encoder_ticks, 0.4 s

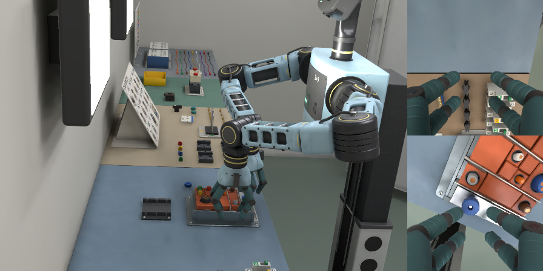R joints 74 13 -102 109 -103 83 -21, 288 16 975, -11 -6 -99, 49 -87 0, 27, tips 18 -22 131, 19 22 131, -19 21 132, -19 -21 131. L joints 108 75 -121 124 -94 76 -132, 383 295 1052, 0 0 -100, -100 1 0, 37, tips 19 27 131, 19 -26 131, -19 -27 131, -19 26 131. Torso joints 844. Base. Camera 567 1490 1722, -8 -93 -36, -100 6 6
2894,2199,885,3294,871,2991,1811,27,18,-22,131,19,22,131,-19,21,132,-19,-21,131,3277,2904,671,3462,981,2915,544,37,19,27,131,19,-26,131,-19,-27,131,-19,26,131,844,0,0,2048

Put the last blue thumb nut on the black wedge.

2950,2377,892,3309,887,2965,1534,19,18,-18,131,19,18,131,-19,18,131,-19,-18,131,3277,2905,671,3462,981,2915,544,37,19,27,131,19,-27,131,-19,-27,131,-19,26,131,844,0,0,2048
